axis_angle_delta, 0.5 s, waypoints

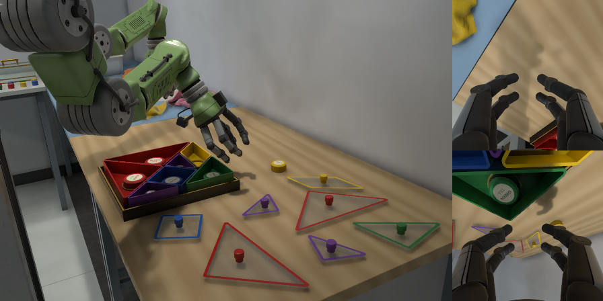R 421 -43 92, 42 -35 -84, 70 71 6, 48, tips 18 -32 146, 18 32 146, -18 31 146, -18 -32 146. L 411 454 135, 0 0 -100, 63 -78 0, 30, tips 18 23 146, 18 -23 146, -18 -23 147, -18 23 147. Base. Camera 2 -852 444, 41 84 -36, 89 -45 -5

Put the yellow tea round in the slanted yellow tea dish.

right position: 12.2 -1.1 -1.8; rotation: 0.63 0.43 -0.64 36.8; gripper: 4.8; thumb: 0.0 0.0 0.0; index: 0.0 -0.1 0.0; middle: 0.0 0.0 0.0; ring: 0.0 0.0 0.0
left position: 0.0 0.0 -0.1; rotation: 0.70 0.51 -0.50 0.1; gripper: 3.0; thumb: 0.0 0.0 0.0; index: 0.0 0.0 0.0; middle: 0.0 0.0 0.0; ring: 0.0 0.0 0.0
base: 0.0 0.0 0.0
